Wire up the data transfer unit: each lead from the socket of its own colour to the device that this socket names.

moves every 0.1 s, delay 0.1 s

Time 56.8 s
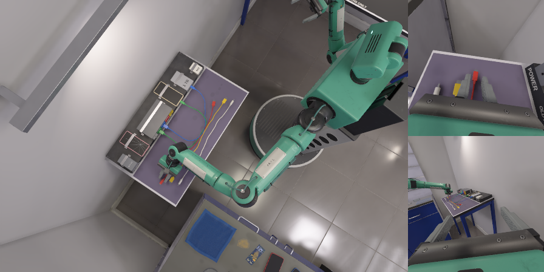C581 R606796459410507456456502590110e689864434 L437841248458567438418501557025e534770235

L496510493
L499506497500501500500
hold
L501500500
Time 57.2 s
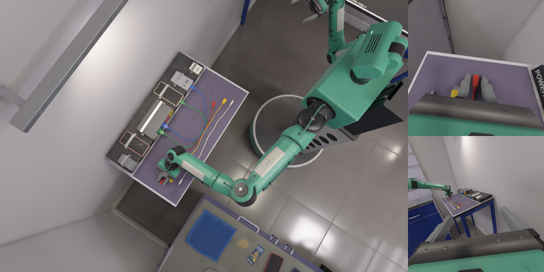C581 R606796459410507456456502590110e689864434 L435845245458567439418501557025e533771236

hold
hold
L501499500500500500475
hold
hold
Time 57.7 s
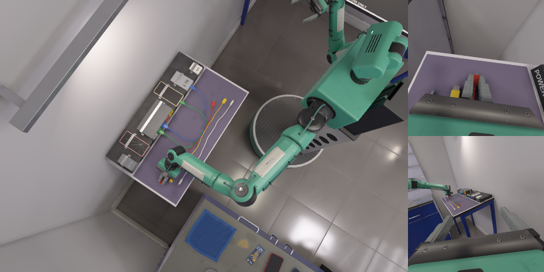C581 R606796459410507456456502590110e689864434 L435845245457567439418501558012e533771236

hold
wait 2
L504489504500501500500
L506480507500504500500
L504476508500509500500
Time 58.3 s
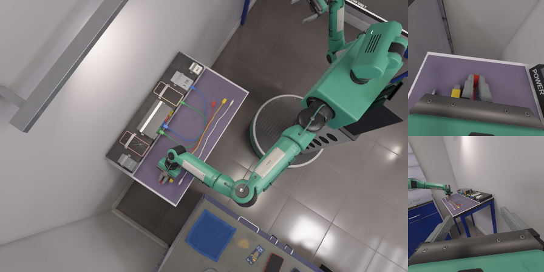C581 R606796458410507456456502590110e689864434 L436843246457567439419501559012e533771235

Re499500499 L501477506500514500500e517501485
L499479505500517501500
L499481506500518501500
L499482506500518500500
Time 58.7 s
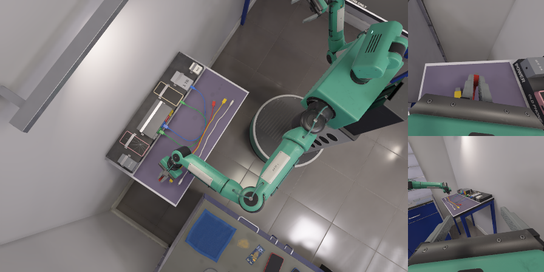C581 R606796458410507456456502590110e689864434 L436833249444567450434501575012e541771229

L498483507500517500500
L498486508500517500500
L498488511500518500500
L497491513500518500500
